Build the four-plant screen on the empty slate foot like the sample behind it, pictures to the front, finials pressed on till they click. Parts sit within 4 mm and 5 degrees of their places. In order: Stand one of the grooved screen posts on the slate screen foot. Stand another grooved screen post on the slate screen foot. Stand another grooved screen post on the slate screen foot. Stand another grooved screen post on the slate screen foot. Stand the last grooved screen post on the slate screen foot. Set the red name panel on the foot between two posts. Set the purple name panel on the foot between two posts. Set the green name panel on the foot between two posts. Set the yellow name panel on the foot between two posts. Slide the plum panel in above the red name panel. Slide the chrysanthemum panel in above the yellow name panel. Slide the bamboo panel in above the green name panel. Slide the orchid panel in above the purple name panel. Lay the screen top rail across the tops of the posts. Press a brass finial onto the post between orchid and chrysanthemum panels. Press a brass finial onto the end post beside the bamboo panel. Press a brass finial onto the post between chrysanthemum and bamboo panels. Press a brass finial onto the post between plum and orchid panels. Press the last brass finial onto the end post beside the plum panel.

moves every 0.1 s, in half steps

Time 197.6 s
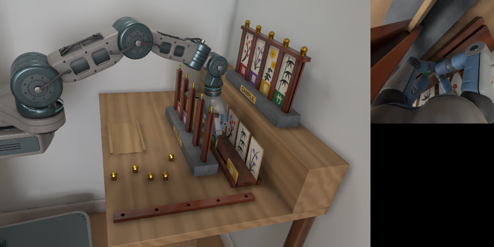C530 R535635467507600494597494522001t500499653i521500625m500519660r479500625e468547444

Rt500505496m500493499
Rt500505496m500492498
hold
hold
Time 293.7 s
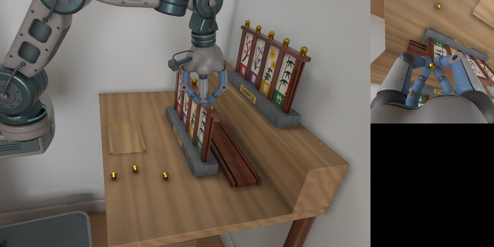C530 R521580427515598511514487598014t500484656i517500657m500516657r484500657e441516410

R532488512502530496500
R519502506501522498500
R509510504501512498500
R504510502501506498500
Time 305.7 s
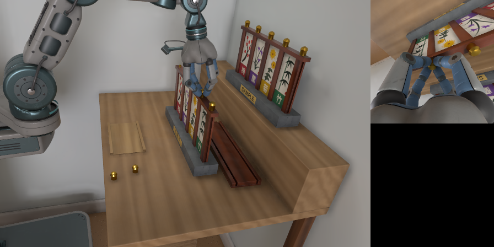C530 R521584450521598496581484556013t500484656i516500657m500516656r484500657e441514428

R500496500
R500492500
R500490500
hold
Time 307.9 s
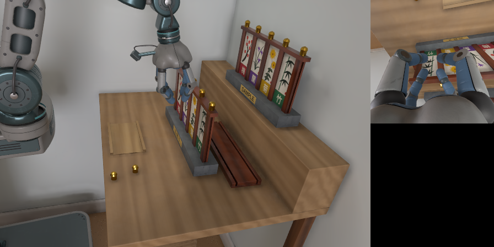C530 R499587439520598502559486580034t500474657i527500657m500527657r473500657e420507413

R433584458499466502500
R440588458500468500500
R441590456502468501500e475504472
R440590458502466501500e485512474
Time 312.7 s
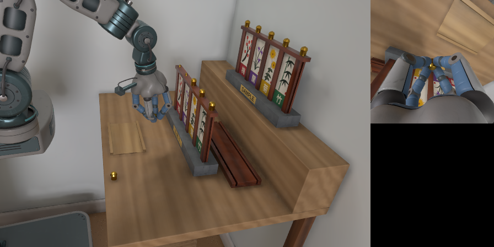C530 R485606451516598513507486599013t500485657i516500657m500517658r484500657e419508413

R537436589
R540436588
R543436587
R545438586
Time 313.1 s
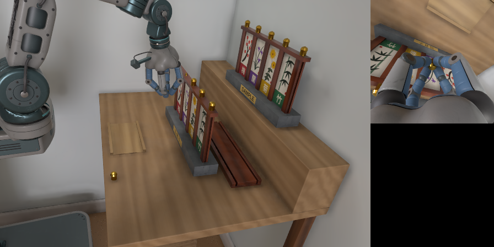C530 R494593469515598513507486599013t500485657i516500657m500517658r484500657e426509422

R550440585i468501479m500466476r533501478
R552444584i468501479r533501478
R551452577i468501479r533501478e551524558
R547468562i468501479r533501478
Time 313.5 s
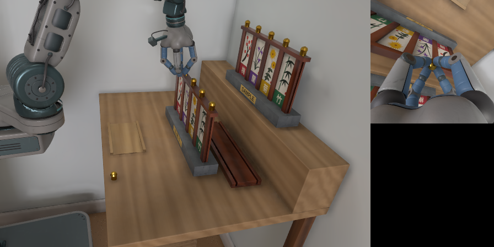C530 R504581486515598513507486599013t500485657i516500657m500517658r484500657e437512434

R534484541i468501479r533501478
R521500527t500519489i468502479r533502478
R508504512i468502479r533502478
Ri468502479r533502478
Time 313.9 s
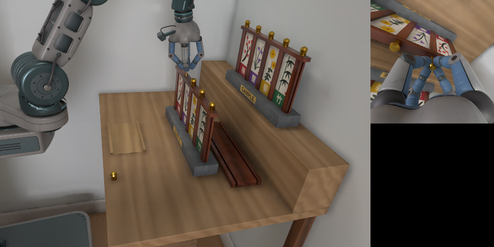C530 R510580493515598513507486599013t500485657i516500657m500517658r484500657e442515440

R501500498i468502479r533502478
Ri468502479r533502478
Ri468502478r533502477
R500500500501500498500i468502478r533502477
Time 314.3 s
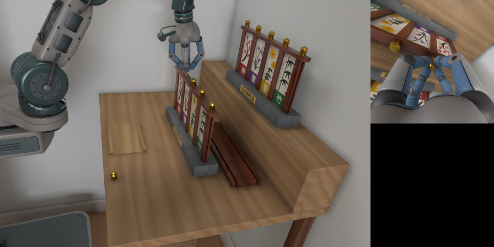C530 R510580492516598513507485599013t500485657i516500657m500517658r484500657e442515440

R500504500503500497500i468502479r533502477
R500510500506500496500i468502479r533502478
R501512498506502496500i468502478r533502477
R500512500i468502478m500465475r533502477
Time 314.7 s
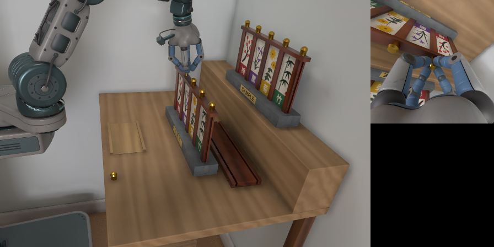C530 R510581492518597516507482598013t500485657i516500657m500517658r484500657e441515438

R500512500500500500500i468502478r533502477
R500510500i468502478r533502477
R500508500i468502478r533502477
Ri468502479r533502477
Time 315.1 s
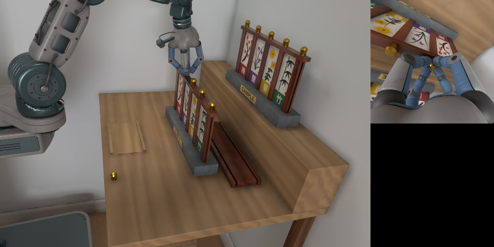C530 R510584492518597516507482598013t500485657i516500657m500516658r484500657e441515438

Ri468502479r533502477
Ri468502479r533502477
Ri468503479r533502477
R500500500i468503479r533503477
R500508500i468503479r533503477
R500514500i468503479r533503477
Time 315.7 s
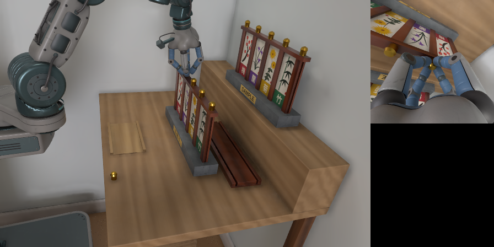C530 R510584493519597517507482598013t500485657i516500657m500516657r484500657e441515438

Ri468503479r533503477
Ri468503478r533503477
R501504498i468503478r533503477
R501498498i468503478r533503477
R500496500i468503479r533503477
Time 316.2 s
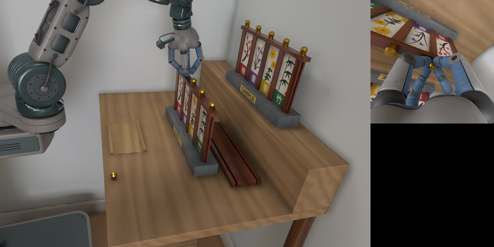C530 R510584492518597517507482598013t500484657i516500657m500516657r484500657e441515438

R500492500i468503479r533503477
Ri468503479r533503477
Ri468503479r533503477
Ri468503479r533503477
Ri468503479r533503477
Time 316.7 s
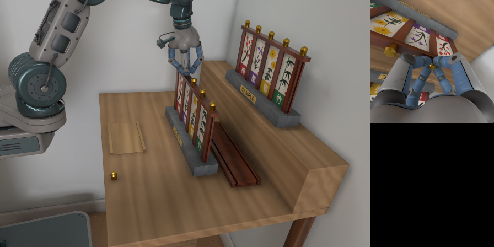C530 R510584492518597517507482598013t500484657i516500657m500516657r484500657e441515438

Ri468503479r533503477
Rt500518490i468503479r533503477
Ri468503479r533503477
R499498502t500516491i472503482m500469479r529503481
R499500502t500507497i488501494m500486493r513501494
R499504502t500499500i501500500m500501500r499500500
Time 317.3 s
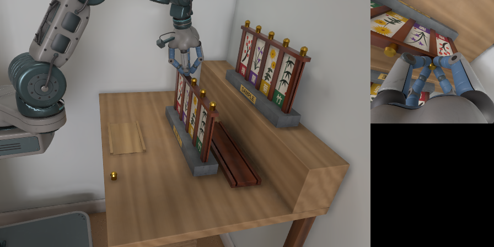C530 R510584493518597517507482598014t500484657i516500657m500517658r484500657e441515438

R498504499t500497500i503500500m500503500r497500500
Rt500496500i504500500m500504500r496500500
Rt500491499i509500499m500509499r491500499
Rt500492500i508500500r492500500
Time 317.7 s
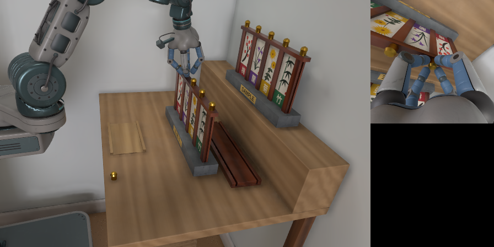C530 R510584493518597516507482598024t500479657i521500657m500522658r479500657e441515438

R500494500t500495500i505500500m500505500r495500500
R501486498t500498501
R499474497500504500500
R496464494499510502500
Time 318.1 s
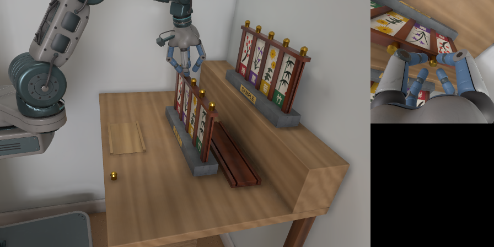C530 R510582492518597516507482598034t500473657i526500657m500527658r474500657e440514438

R490468487500520504500
R482480477499528506500
R473494462499534506500
R465500450499538506500
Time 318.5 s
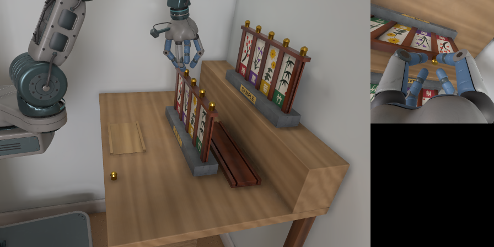C530 R506577488518598513526483595035t500473658i526500657m500527658r474500657e437512436

R459510440499540508500
R457516435499540508500
R455520434499538506500
R455524434499538506500
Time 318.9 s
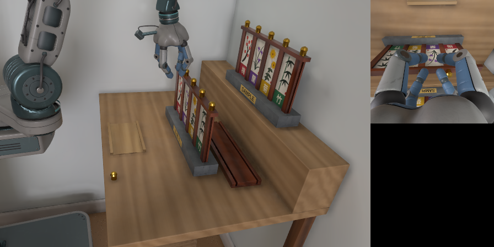C530 R497580474516598508553485583035t500473658i526500657m500527658r474500657e428509428

R457530435498540505500
R458534436498540505500
R458536436498540505500
R459536438498540505500
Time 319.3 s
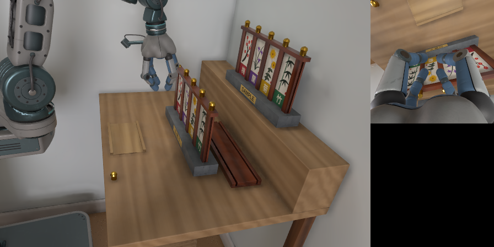C530 R488587461514599502576488564035t500473658i526500657m500527658r474500657e420507420

R462540442498538504500
R464542443498538504500
R465544441497540503500
R464544443497540503500
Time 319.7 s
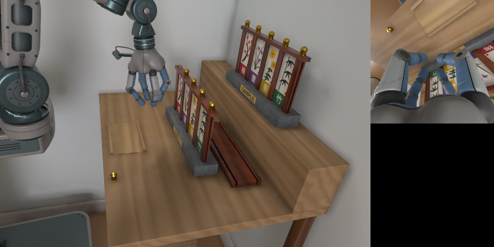C530 R481594450512599498589490544035t500473658i526500657m500527658r474500657e415506415

R463546444497540501500
R464544443497540501500
R465546441496540500500
R465546441496538498500
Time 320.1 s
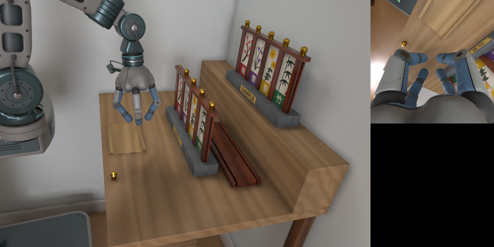C530 R472605436510599491599491512035t500473658i526500657m500527658r474500657e411505411

R463546440496538498500
R462546442496540498500
R464546443496540498500e490506487
R465546445496540498500
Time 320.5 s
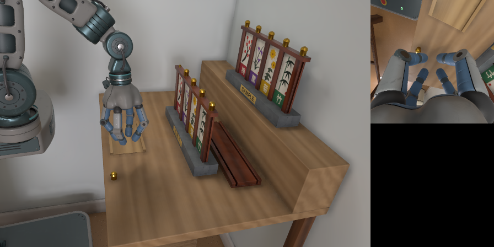C530 R465615424508599486598490484035t500473658i526500657m500527658r474500657e409506409

R467548451497538497500
R476550461495538496500
R482550472495534498500
R487550481497528497500
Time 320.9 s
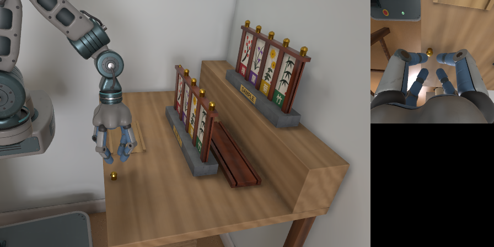C530 R459626415506598481590487458035t500473658i526500657m500527658r474500657e412507410

R494542489499518497500
R498530495
R498516499500502500500
hold
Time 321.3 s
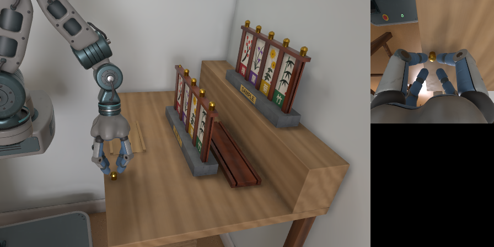C530 R458633413505598480586485451035t500473658i526500657m500527658r474500657e417509412

hold
R500508500t500503500i497500500m500497500r503500500
R500518500t500504499i494500498m500493498r506500498
R500526500500498500500t500503500i498500500m500497500r502500500e516514507
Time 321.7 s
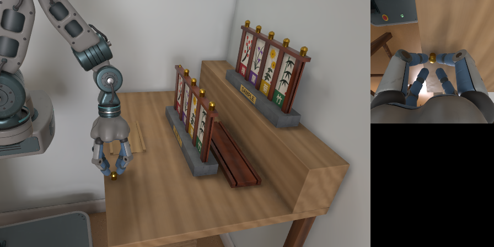C530 R458635413505598480586485451030t500475657i524500657m500524657r476500657e419510413

R500528500t500506498i492500497m500491497r508500497
R498524499t500500501i501500500m500500501r499500500
R500516500i502500501m500502501r498500501
Rt500497501
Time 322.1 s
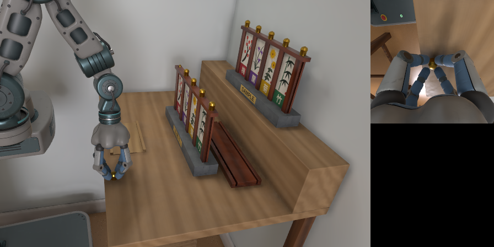C530 R458640413505598480586485451024t500478658i522500656m500521657r478500656e422512415

Rt500499500
R500500500
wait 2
Rt500505500i496500500m500495500r505500500
hold
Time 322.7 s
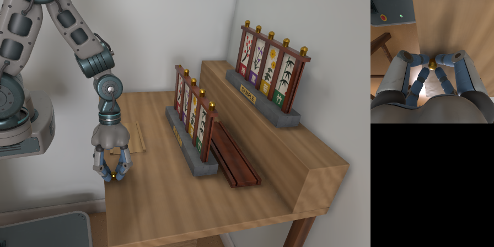C530 R458640413505598480586485451023t500479658i522500657m500521658r478500657e423513415

Rt500505500i496500500m500495500r505500500
Rt500505500i496500500m500494500r505500500
Rt500505500i496500500m500497500r505500500
Rt500500499i498500500m500500499r502500500
Rt500509495i488500494m500486493r512500494
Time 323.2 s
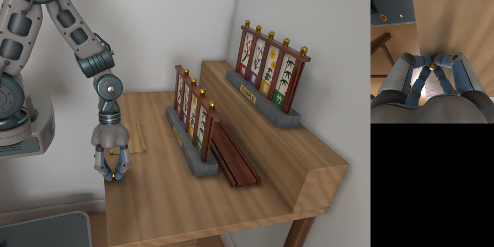C530 R458640413505598480586485451017t500482658i519500658m500519658r483500658e422512415

Rt500517490i476500486m500473484r524500485
Rt500523486i468500478m500465477r532500477
Rm500467477r531500478
R500494500t500521488
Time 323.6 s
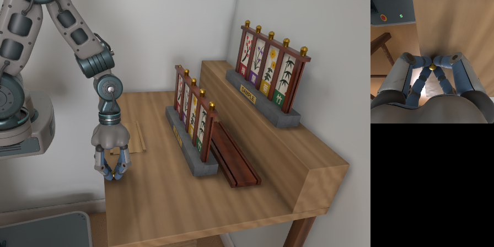C530 R458640413505598480586485451013t500484656i517500656m500516657r485500657e423513415

R500484500
R504468506500496500500i470500480
R507450518500490500500
R516438538502482501500e447492486
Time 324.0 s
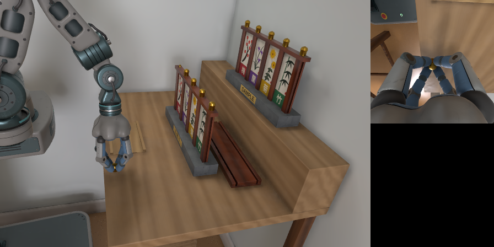C530 R459632416506598480588485456013t500484656i517500657m500516657r485500657e417510413

R525434557501474503500
R529436572501470503500
R536444586502468501500
R538450591502470501500
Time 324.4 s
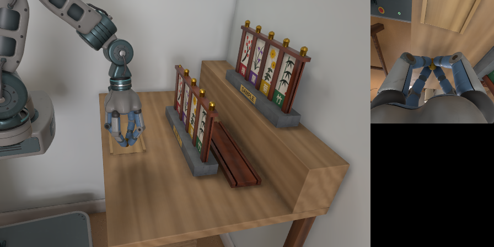C530 R466619431509598483596487476013t500484656i517500657m500516657r485500657e412509413

R537450590504470502500
R538454591501470503500
R538454591502468501500
R537454590502468501500
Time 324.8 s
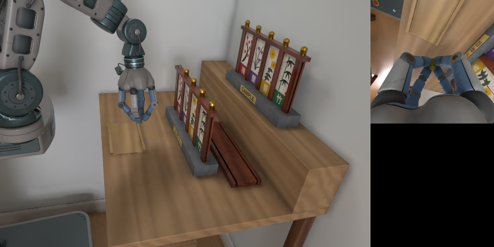C530 R474609450511599487599488498013t500484656i517500657m500516657r485500657e417509419

R537452590502468501500
R538452591501466498500
R538452591501466498500
R537452590501468498500
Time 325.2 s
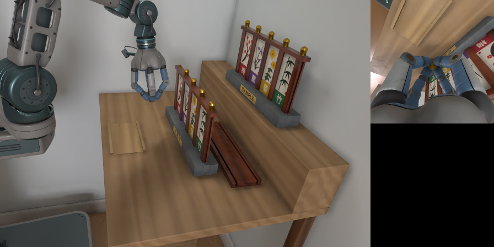C530 R482599469514599491597488522013t500484656i517500657m500516657r485500657e423510428

R538452591501468498500
R541454590499468497500
R542454588499468497500
R542454588499468497500
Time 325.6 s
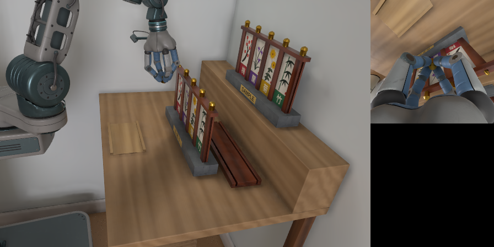C530 R491589488516598494589488544013t500484656i517500657m500516657r485500657e430512440

R541456590500468496500
R543458591500468496500
R542460588500468496500
R538468578500470496500
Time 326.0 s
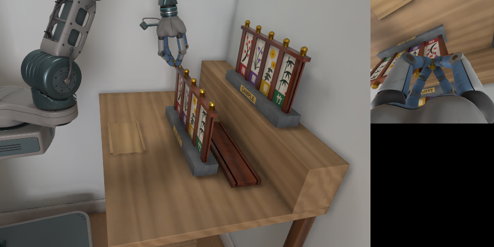C530 R500580507519598499576486563013t500484656i517500657m500516657r485500657e437515456

R530482561498474495500
R520496539499480497500
R511506520499490497500
R505508504501496498500
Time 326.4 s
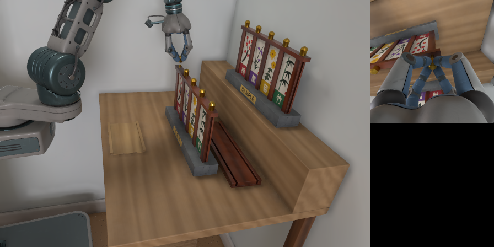C530 R504579514521598500568485572013t500484656i517500657m500516657r485500657e440517466

hold
R500500500
hold
hold
